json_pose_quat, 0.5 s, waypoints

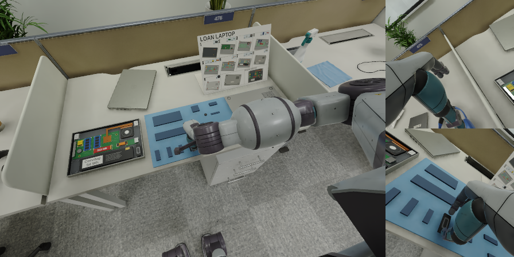R 495 -108 798, -2 1 -100, 100 -1 -2, 22, tips 22 28 153, 22 87 154, 9 54 93. L 641 580 1021, 0 0 -100, -100 0 0, 119, tips 21 13 152, 30 -130 154, 6 -130 154. Base. Head -17 58. Camera 179 -20 1434, 51 -15 -85, -29 -96 0
{"right": {"position": [0.495, -0.108, 0.798], "rotation": [0.010, -0.710, -0.704, 0.005], "gripper": 0.022, "thumb": [0.022, 0.028, 0.153], "index": [0.022, 0.087, 0.154], "middle": [0.009, 0.054, 0.093]}, "left": {"position": [0.641, 0.580, 1.021], "rotation": [0.000, -0.707, 0.707, 0.000], "gripper": 0.119, "thumb": [0.021, 0.013, 0.152], "index": [0.030, -0.130, 0.154], "middle": [0.006, -0.130, 0.154]}, "base": [0.000, 0.000, 0.000], "head": [-0.290, 1.009]}

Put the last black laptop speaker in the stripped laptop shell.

{"right": {"position": [0.495, -0.108, 0.789]}}
